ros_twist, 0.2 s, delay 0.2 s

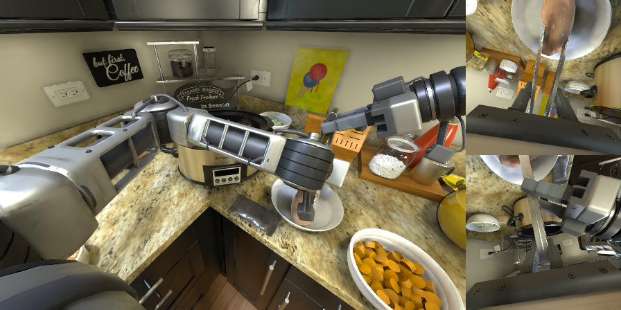R 482 10 273, 12 82 -56, -99 14 1, 18. L 481 5 165, 80 -15 -58, 13 99 -7, 43. Base. Head 28 38. Camera 116 40 436, 70 37 -62, 47 -88 0

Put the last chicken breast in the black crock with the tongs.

right_twist: {linear: {x: -0.004, y: -0.016, z: 0.003}, angular: {x: 0.01, y: -0.01, z: 0.00}}
right_gripper: {position: 0.040}
left_twist: {linear: {x: 0.000, y: 0.000, z: 0.000}, angular: {x: 0.00, y: 0.00, z: 0.00}}
left_gripper: {position: 0.035}
cmd_vel: {linear: {x: 0.000, y: 0.000}, angular: {z: 0.00}}
head: {pan: 0.00, tilt: 0.00}
